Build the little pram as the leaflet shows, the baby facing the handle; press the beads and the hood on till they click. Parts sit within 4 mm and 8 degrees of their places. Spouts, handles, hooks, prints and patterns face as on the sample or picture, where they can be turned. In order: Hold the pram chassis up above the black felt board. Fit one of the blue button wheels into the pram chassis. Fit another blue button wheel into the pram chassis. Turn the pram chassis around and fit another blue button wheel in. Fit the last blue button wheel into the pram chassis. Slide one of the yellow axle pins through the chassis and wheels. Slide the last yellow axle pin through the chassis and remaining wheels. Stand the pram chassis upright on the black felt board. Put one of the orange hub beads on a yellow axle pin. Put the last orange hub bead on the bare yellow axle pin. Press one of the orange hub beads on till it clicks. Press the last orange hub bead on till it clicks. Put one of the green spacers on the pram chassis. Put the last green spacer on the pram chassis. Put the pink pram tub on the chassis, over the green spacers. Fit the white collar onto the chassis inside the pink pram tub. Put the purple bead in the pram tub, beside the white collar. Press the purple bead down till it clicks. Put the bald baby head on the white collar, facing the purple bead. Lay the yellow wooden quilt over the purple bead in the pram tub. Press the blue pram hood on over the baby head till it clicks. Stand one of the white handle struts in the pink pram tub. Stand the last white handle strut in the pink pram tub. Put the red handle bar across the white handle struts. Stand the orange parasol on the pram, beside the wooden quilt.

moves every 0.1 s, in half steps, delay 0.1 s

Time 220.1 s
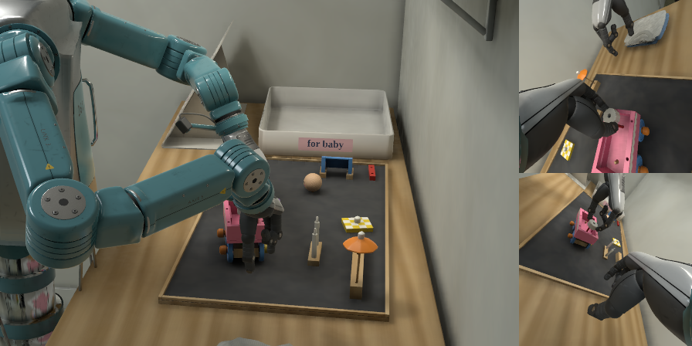C522 R502665572499600500546500589039t515509624i515584626m506544574e436622509 L495665626493600506424491564015t515473624i515430625m506456567e459617708

L500512516
L499514511501500498500
L500516504
L500522500e498502499
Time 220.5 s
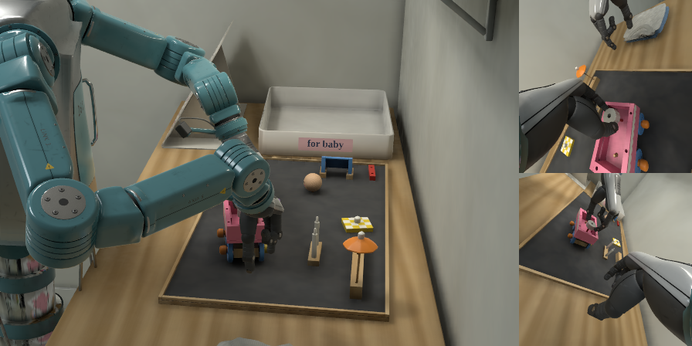C522 R502665572499600500546500589039t515509624i515584626m506544574e436622509 L495668628494600507424491564015t515473624i515430625m506456567e458618710

L500526500
L500520500
L500512500t500497500i501503500
L500504500t500499500i500501500
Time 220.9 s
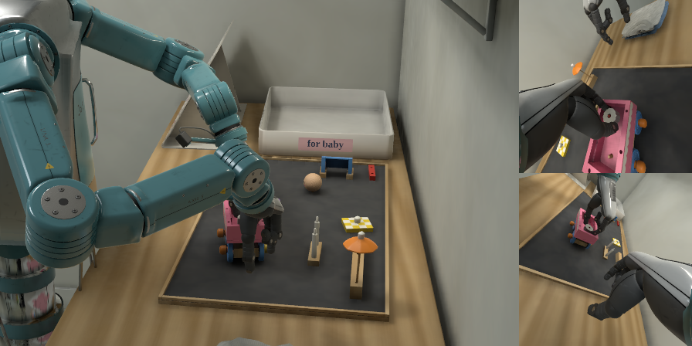C522 R502665572499600500546500589039t515509624i515584626m506544574e436622509 L495673628494600507424491564015t515473624i515430625m506456567e457619710

Lt500501500i500499500
Lt500501500i500499500
Lt500502500i500498500
Lt500502500i500498500
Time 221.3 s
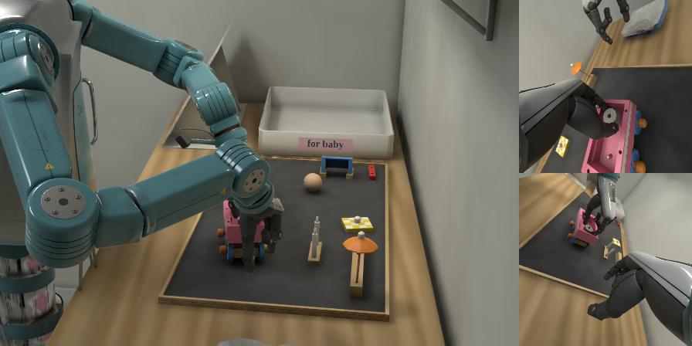C522 R502665572499600500546500589039t515509624i515584626m506544574e436622509 L495673628494600507424491564017t515474624i515428625m506456567e457619710

hold
hold
hold
hold
L500488500
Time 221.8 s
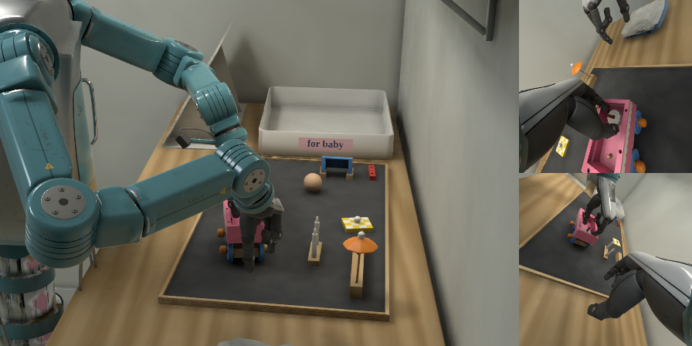C522 R502665572499600500546500589039t515509624i515584626m506544574e436622509 L495673628494600507424491564019t515476624i515427625m506456567e457619710

L501474503t500498500i500502500m500500507
L505460516500498500500i500505500
L510454535
L516474564498496499500i500501500
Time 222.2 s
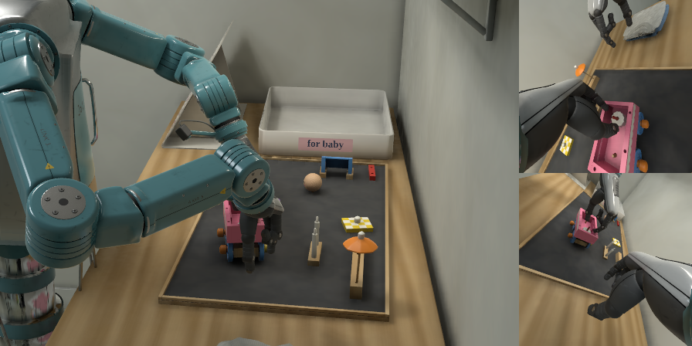C522 R502665572499600500546500589039t515509624i515584626m506544574e436622509 L495668629494600507423491564017t515475624i515429625m506457572e458617712

L521498588497494498500t501494499i501504499m500500499
L523512598498494496500t500499500i500502500m500500501
L524514599498496496500t500498500i500503500m500500501
L524512599497494498500t500495499i500506499m500500498e460486567
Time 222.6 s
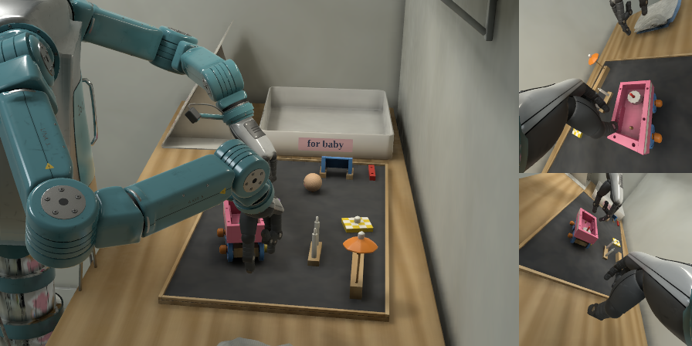C522 R502665572499600500546500589039t515509624i515584626m506544574e436622509 L500666649496600505421494561012t515472624i516433625m507457574e450615729

L524512599497494498500t500502500i499500500m499500500
L525514602498494496500m500500501
L526514600498494496500
L523514598498494499500i500499500
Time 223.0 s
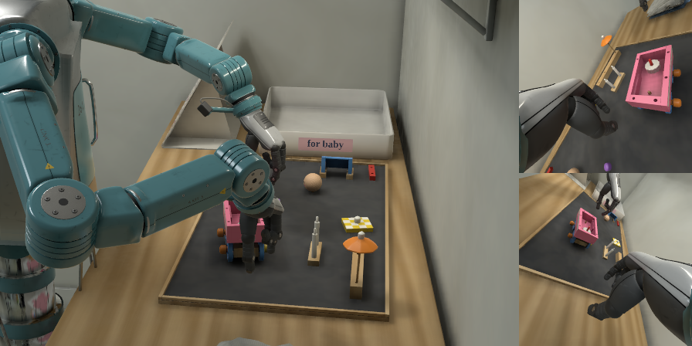C522 R502665572499600500546500589039t515509624i515584626m506544574e436622509 L505668668498600503418497558012t515472624i515434625m506457574e443613739

L523516593498494499500
L521530581497496498500
L516546564498496499500
L510556543
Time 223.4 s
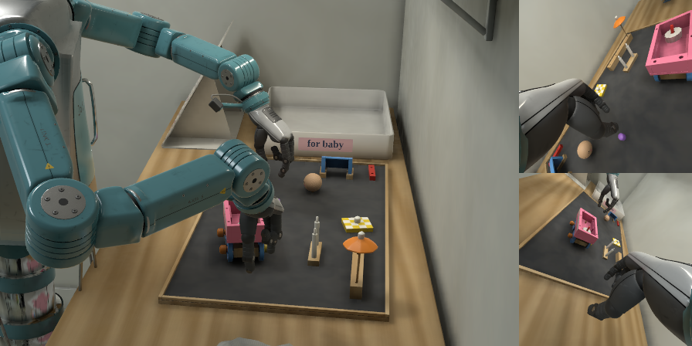C522 R502665572499600500546500589039t515509624i515584626m506544574e436622509 L510674689499600500416499554014t515473624i515433625m507457574e434612746

L506556522501498498500e498514495
L502544508
L499528502
L498514499
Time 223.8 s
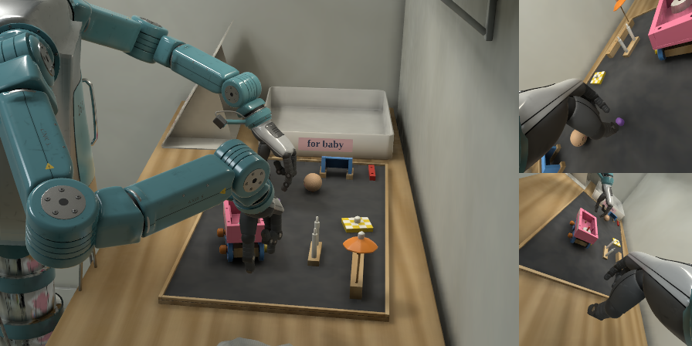C522 R502665572499600500546500589039t515509624i515584626m506544574e436622509 L512684694500600500415500553014t515474624i515433625m507457574e434615745

hold
hold
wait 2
L501514498498500499500
L504526498
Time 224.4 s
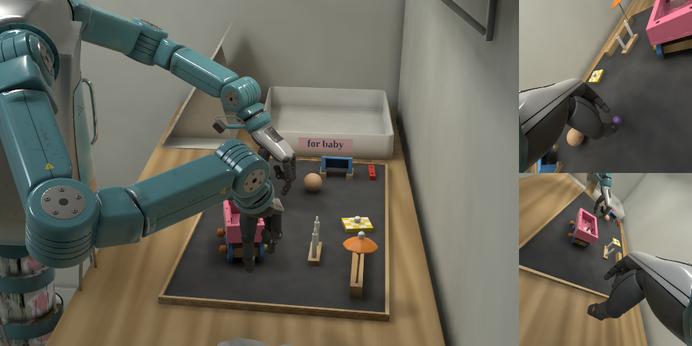C522 R502665572499600500546500589039t515509624i515584626m506544574e436622509 L511685694500600500415500553014t515474624i515433625m507457574e434616745

L501530498
L500526500
L500516500500502500500
hold
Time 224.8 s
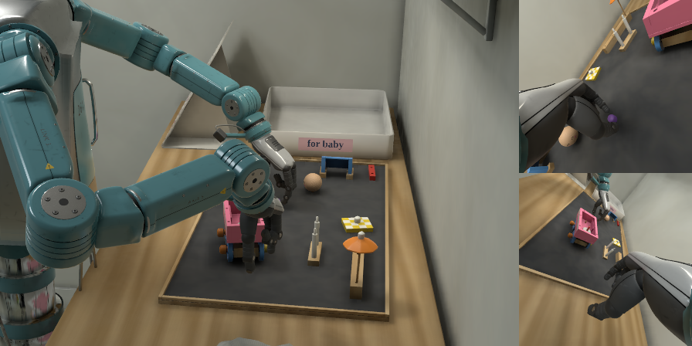C522 R502665572499600500546500589039t515509624i515584626m506544574e436622509 L512691693500600500415500553014t515474624i515433625m507457574e435618743

hold
Lt500498500i500502500
Lt500495500i500504500
hold
Lt500496500i500504500
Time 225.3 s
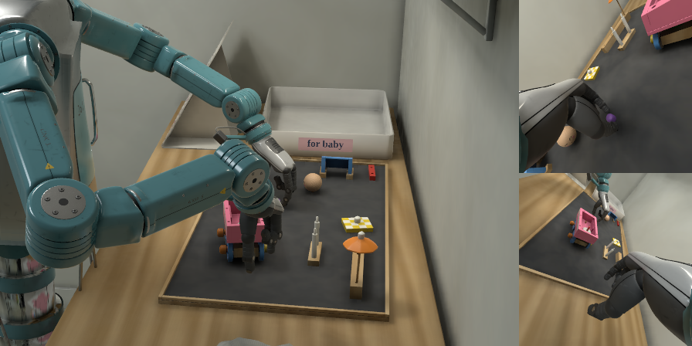C522 R502665572499600500546500589039t515509624i515584626m506544574e436622509 L512692693500600500416500554011t515472624i515435625m507457574e435618743

Lt500496500i500504500
Li501504500
Lt500496500i501504500
Lt500498499i500502499
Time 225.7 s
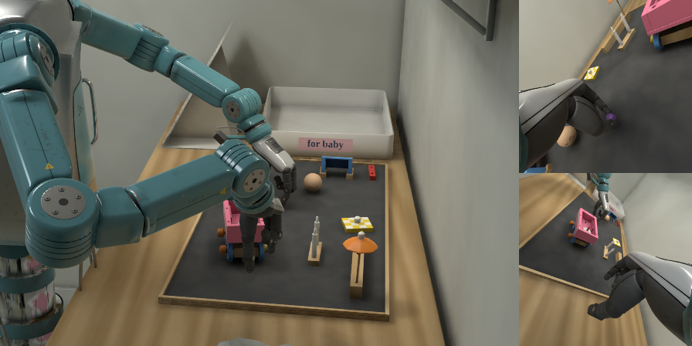C522 R502665572499600500546500589039t515509624i515584626m506544574e436622509 L512691693500600500416500554005t515467624i516439625m507457574e435618743

Lt500495498i500505498m500500498
Lt501491497i501509497m500500497
Lm500500497
Lm500500497
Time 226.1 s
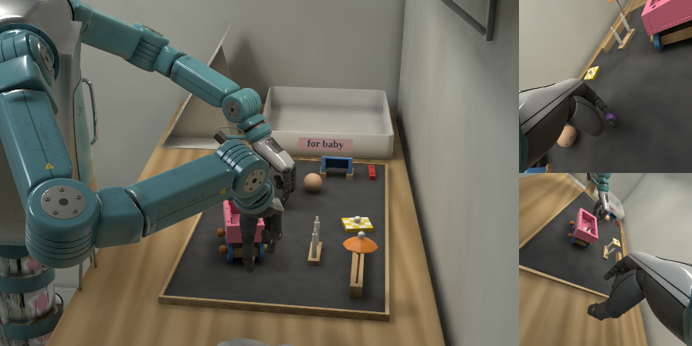C522 R502665572499600500546500589039t515509624i515584626m506544574e436622509 L512691693500600500416500554003t515466624i516440625m507456572e435618743

Lt501491497m500500497
Lm500500497
Lm500500497
L500498500
L500488500i501509497m500500497
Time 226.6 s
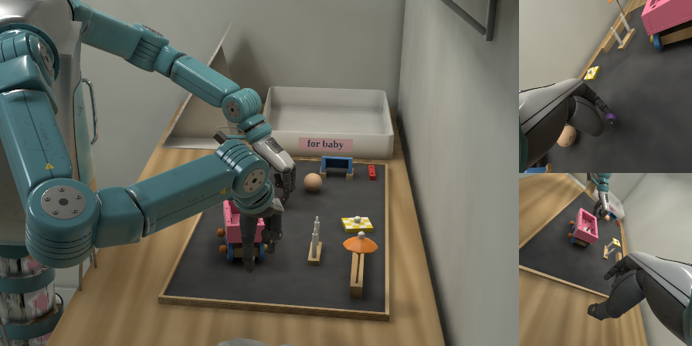C522 R502665572499600500546500589039t515509624i515584626m506544574e436622509 L512691693500600500416500554003t516466624i516440625m507456568e435618743

L500476500
L499456497m500500497
L496440491
L489432478500498500500
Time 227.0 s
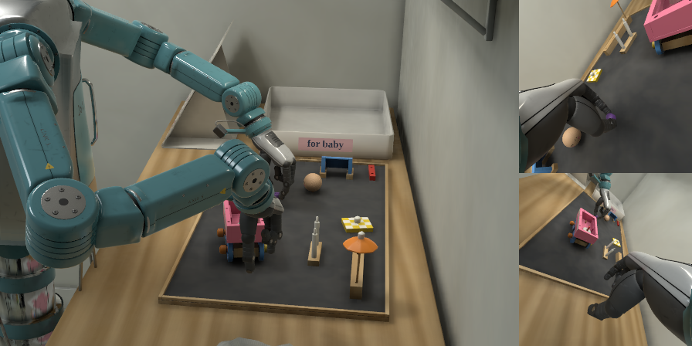C522 R502665572499600500546500589039t515509624i515584626m506544574e436622509 L512684693500600500416500554003t516466624i516440625m507456565e434615745

L484436459499496502500m500499498
L477448439499494502500
L473460422500494500500
L469472413500494500500e524506477
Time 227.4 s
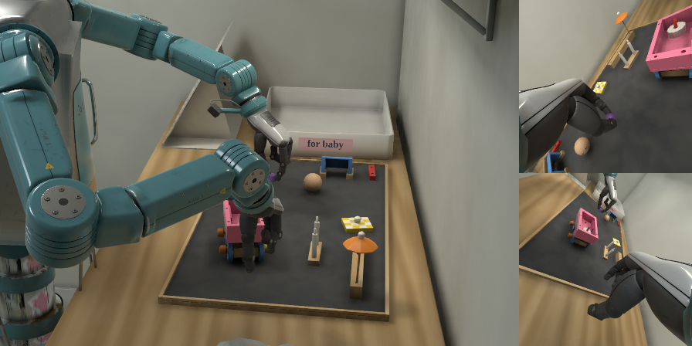C522 R502665572499600500546500589039t515509624i515584626m506544574e436622509 L508673685500600499414500552003t516466624i516440625m507455563e435613746

L466478410500494500500
L466478410500494500500
L464478409500494500500
L466478410500494500500
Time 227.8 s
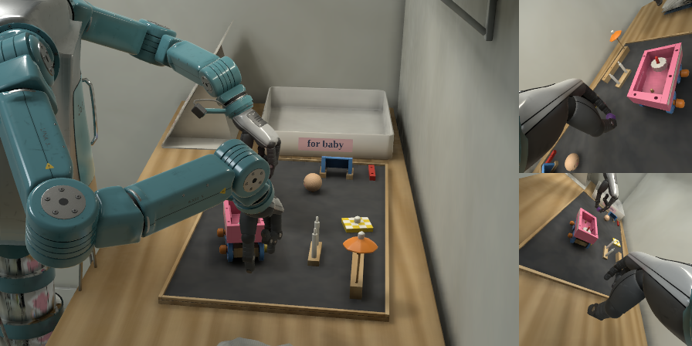C522 R502665572499600500546500589039t515509624i515584626m506544574e436622509 L500667663500600500412501547004t516466624i516440625m507455563e442616737

L467482412499494502500
L473500430499494502500e529516450
L482518451500496500500
L491524474
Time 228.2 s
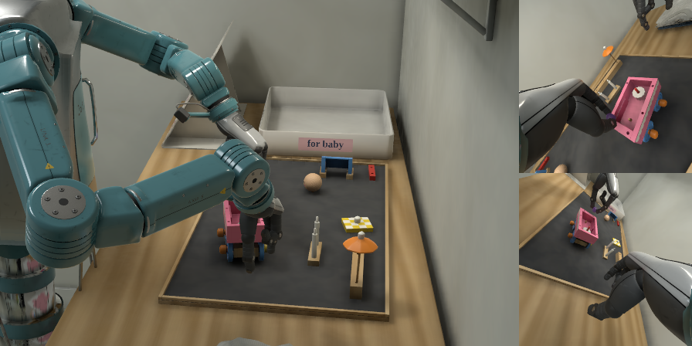C522 R502665572499600500546500589039t515509624i515584626m506544574e436622509 L495664648500600499410500543004t516466624i516440625m507455563e448620728

L496520491
L498512499500500500500
hold
hold
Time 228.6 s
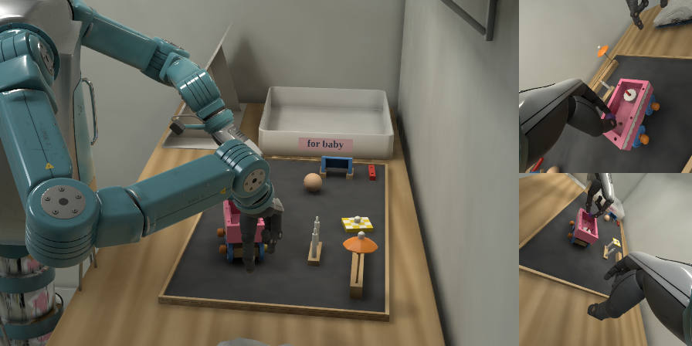C522 R502665572499600500546500589039t515509624i515584626m506544574e436621509 L493668644500600500409500543004t516466624i516440625m507455563e448622725

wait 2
L501504503498500499500
L501510503496500500500
L500516504494500499500
L500522504492500498500
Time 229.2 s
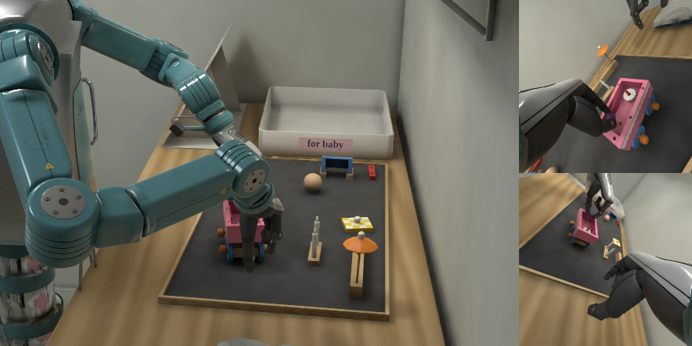C522 R502665572499600500546500589039t515509624i515584626m506544574e436621509 L493670645500600497410501543004t516466624i516440625m507455563e446623726

L500524504489500499500
L500522504491500500500
L500516504496500500500
L500512500t500494499i501507498
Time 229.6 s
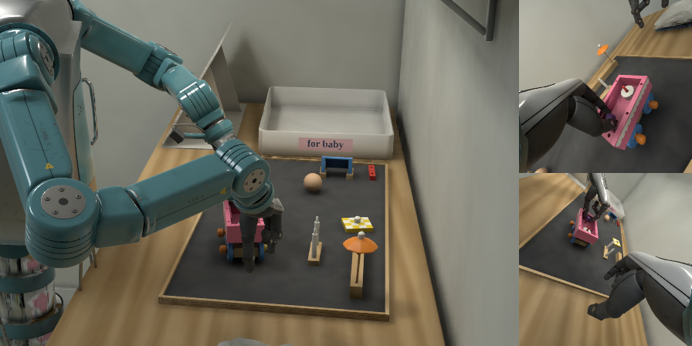C522 R502665572499600500546500589039t515509624i515584626m506544574e436621509 L493674645501600492410505542004t516466624i516440625m507455563e443626728

Lt500498499i500502499
L500500500t500501500i500499500
L500484500
L502466501
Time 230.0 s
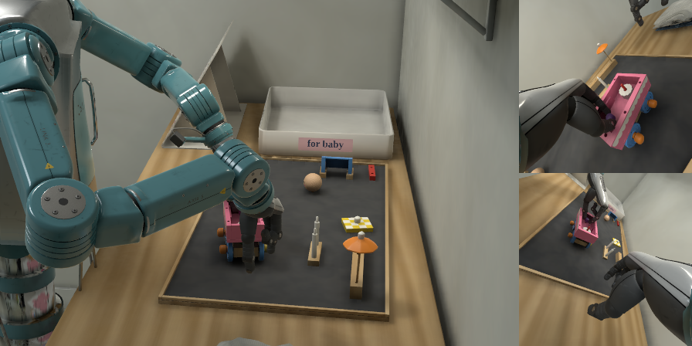C522 R502665572499600500546500589039t515509624i515584626m506544574e436621509 L493675645501600491410505542006t516467624i515439625m507455563e443626728

L500458500t500499500
L500462500i500501500
L500476500
hold
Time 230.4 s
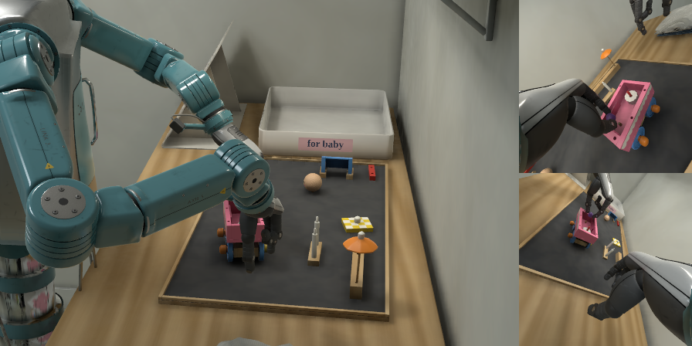C522 R502665572499600500546500589039t515509624i515584626m506544574e436621509 L493667645502600491410505542006t515468624i516438625m507455563e445623729

hold
Lt500498499i500502499
hold
L500504500501500498500
L501508498503500499500e506496497
L499514497507500499500
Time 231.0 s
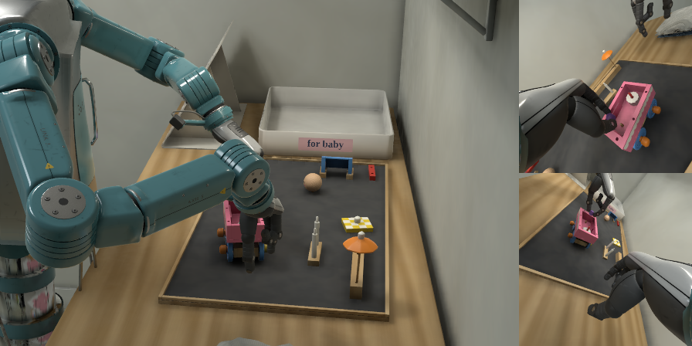C522 R502665572499600500546500589039t515509624i515584626m506544574e436622509 L493667645502600492410505542005t516467623i515439625m507455563e445623729

L499518497511500497500i500502500
L498524496511500497500
L499524497511500497500t500499500m499501511
L499522497510500499500t500496499i501505498m499501509
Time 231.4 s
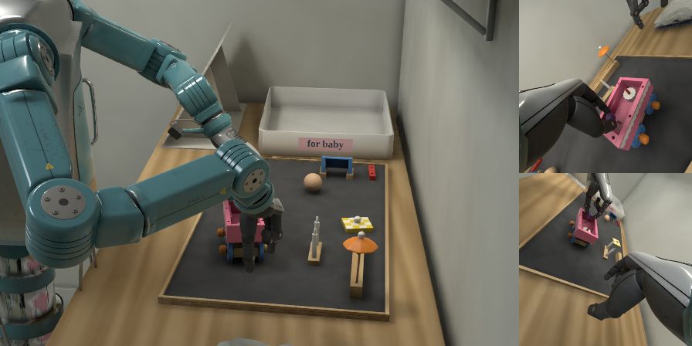C522 R502665572499600500546500589039t515509624i515584626m506544574e436622509 L493671645503600498410504543005t516467623i515439625m507455563e446624727

L498518499507500499500t500495499i501506498m500500503
L500512500t500496499i501504499m500500497
L500508500t500497500i500502500m500500498
Lt500499500i500501500m500500501
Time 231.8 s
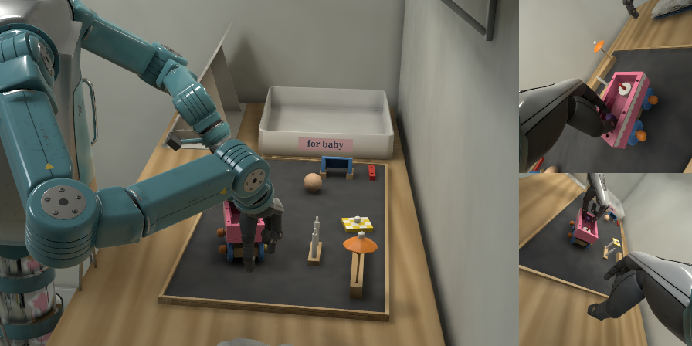C522 R502665572499600500546500589039t515509624i515584626m506544574e436622509 L493675645504600503410502543004t515467624i516440625m506456569e447625724

Lt500501500i500500499m500500502
Lt500502500i500499500m500500502
Li500499500
hold
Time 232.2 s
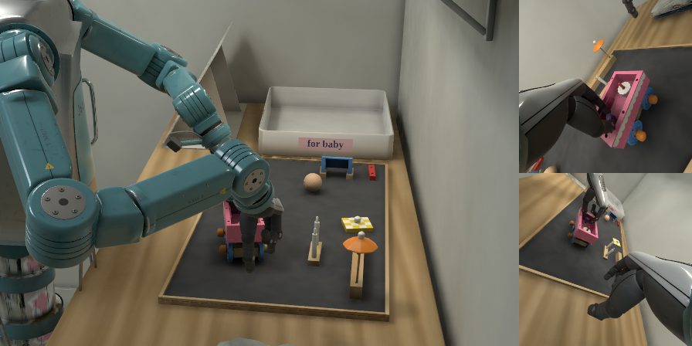C522 R502665572499600500546500589039t515509624i515584626m506544574e436622509 L493675645504600503410502543006t515468624i516439625m506456570e447625724

hold
hold
hold
L500496500
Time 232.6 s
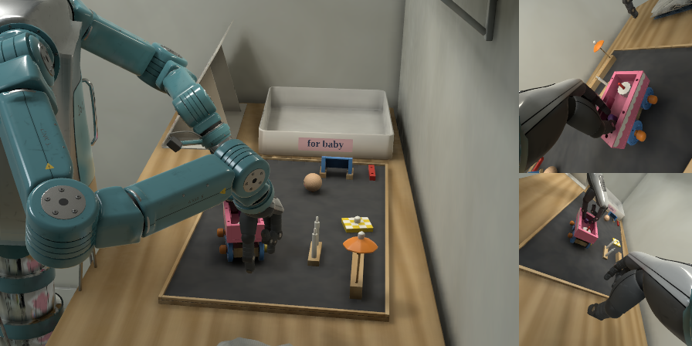C522 R502665572499600500546500589039t515509624i515584626m506544574e436622509 L493675645504600503410502543007t515469624i516438625m506456570e447625724

L500494500
L500492500m500500501
L500494500t500501500i499498500m500500502
Lm500500502
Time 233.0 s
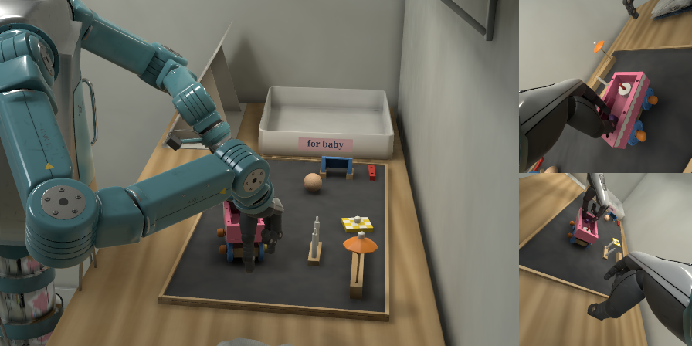C522 R502665572499600500546500589039t515509624i515584626m506544574e436622509 L493674645504600503410502543007t515469624i516438625m506456571e447625724

L502498501t500502500i500498500m500500502
Lm500500502
hold
L500498500
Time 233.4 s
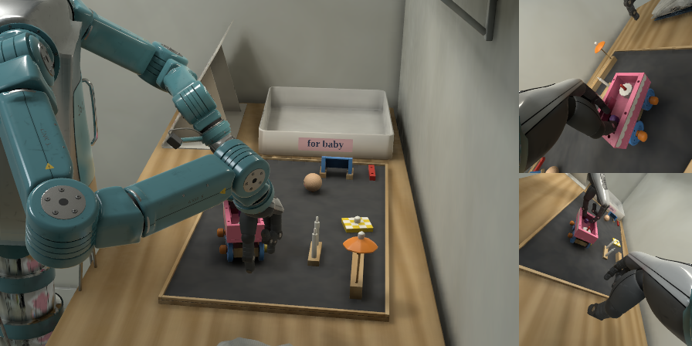C522 R502665572499600500546500589039t515509624i515584626m506544574e436622509 L493674645504600503410502543010t515471624i516436625m507456574e447625724

L500486500
L500474500i499499500
L500468500
L498468499
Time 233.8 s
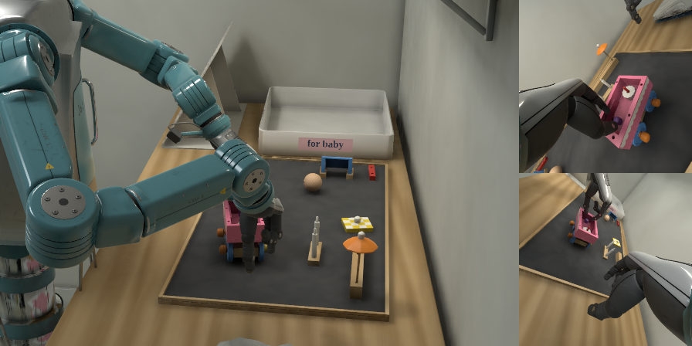C522 R502665572499600500546500589039t515509624i515584626m506544574e436622509 L493669645504600503410502543010t515471624i515435625m507456574e448623725

L500480500
hold
L500500500
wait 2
Lt515496501i500491501m499500505
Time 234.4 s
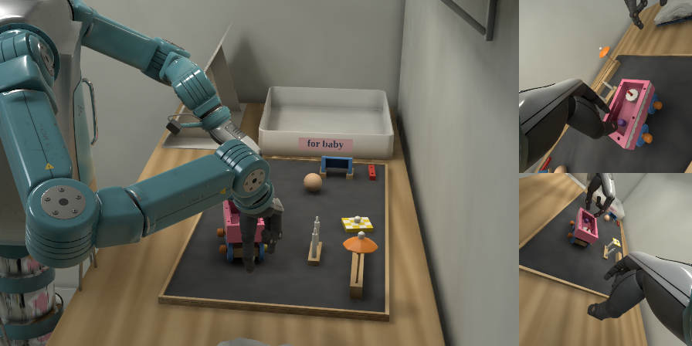C522 R502665572499600500546500589039t515509624i515584626m506544574e436622509 L493666645504600503410502543010t515471624i515435625m507456574e448622725

Lt539477492i500464498m498489532
Lt549458477i507437484m496446551
Lt535445461i508440477m497402528
Lt503444456i509459475m500404494
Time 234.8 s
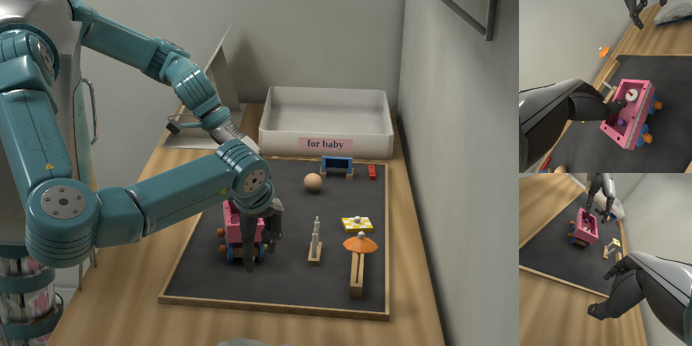C522 R502665572499600500546500589039t515509624i515584626m506544574e436622509 L493666645504600503410502543021t562443611i518386619m503427621e448622725

Li507482485m502442476
Lt490484487i504495496m502487491
Lt496499500i499507507m500506505
Lt498514510i491538525m499546520
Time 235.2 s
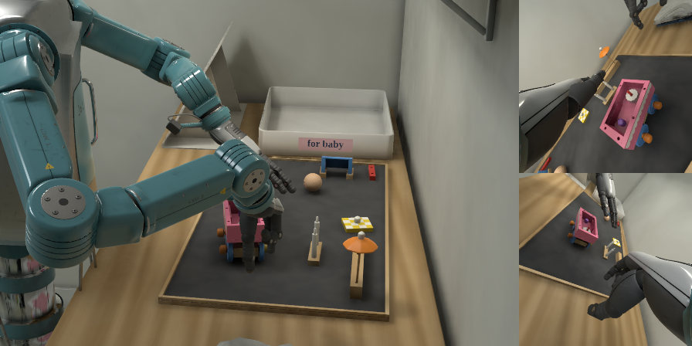C522 R502665572499600500546500589039t515509624i515584626m506544574e436622509 L493666645504600503410502543026t559398575i526361602m504354609e448622725

Lt490528514i491570527m500588501
Lt478540509i495579514m502591464
Lt467544496i499553502m503556454
Lt476532495
